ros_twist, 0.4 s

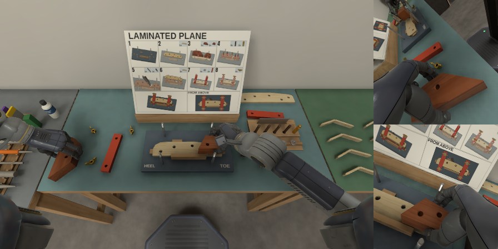R 399 -101 77, 0 36 -93, 100 0 0, 43, tips 15 18 124, 23 78 125, 7 75 126, -10 43 56, -22 42 50. L 370 446 37, 0 0 -100, 0 100 0, 71, tips 15 -4 124, 24 -90 125, 7 -90 126, -10 -40 66, -21 -39 59. Base. Head 0 57. Camera 103 1 667, 54 0 -84, 0 -100 0

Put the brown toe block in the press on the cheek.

right_twist: {linear: {x: -0.003, y: -0.001, z: -0.026}, angular: {x: 0.00, y: 0.00, z: 0.00}}
right_gripper: {position: 0.029}
right_thumb: {thumb_x: 0.000, thumb_y: 0.000, thumb_z: 0.000}
right_index: {index_x: 0.000, index_y: 0.000, index_z: 0.000}
right_middle: {middle_x: 0.000, middle_y: 0.000, middle_z: 0.000}
right_ring: {ring_x: 0.000, ring_y: 0.000, ring_z: 0.000}
right_little: {little_x: 0.000, little_y: 0.000, little_z: 0.000}
left_twist: {linear: {x: 0.000, y: 0.000, z: -0.001}, angular: {x: 0.00, y: 0.00, z: 0.00}}
left_gripper: {position: 0.072}
left_thumb: {thumb_x: 0.000, thumb_y: 0.000, thumb_z: 0.000}
left_index: {index_x: 0.000, index_y: 0.000, index_z: 0.000}
left_middle: {middle_x: 0.000, middle_y: 0.000, middle_z: 0.000}
left_ring: {ring_x: 0.000, ring_y: 0.000, ring_z: 0.000}
left_little: {little_x: 0.000, little_y: 0.000, little_z: 0.000}
cmd_vel: {linear: {x: 0.000, y: 0.000}, angular: {z: 0.000}}
head: {pan: 0.00, tilt: 0.00}
